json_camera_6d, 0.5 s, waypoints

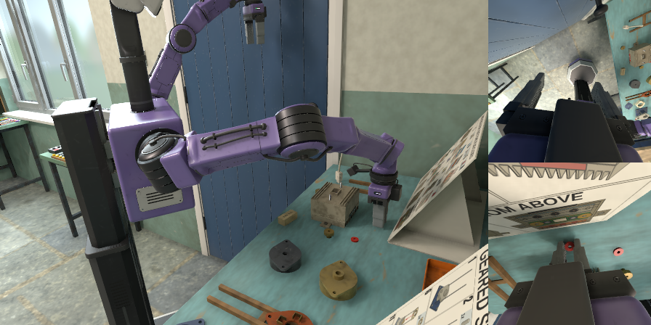R 381 163 917, 8 93 37, -58 35 -74, 19. L 42 -460 1234, 8 92 38, 34 33 -88, 94. Base. Camera 543, -8 -92 -37
{"right": {"position": [0.381, 0.163, 0.917], "rotation": [0.811, 0.152, -0.565, -0.579, 0.347, -0.738], "gripper": 0.019}, "left": {"position": [0.042, -0.460, 1.234], "rotation": [0.937, -0.199, 0.286, 0.338, 0.328, -0.882], "gripper": 0.094}, "base": [0.000, 0.000, 0.000]}

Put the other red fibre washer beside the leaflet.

{"right": {"position": [0.381, 0.169, 0.920], "rotation": [0.812, 0.156, -0.562, -0.578, 0.354, -0.736], "gripper": 0.030}, "left": {"position": [0.042, -0.461, 1.234], "rotation": [0.937, -0.199, 0.286, 0.338, 0.328, -0.882], "gripper": 0.094}, "base": [0.000, 0.000, 0.000]}
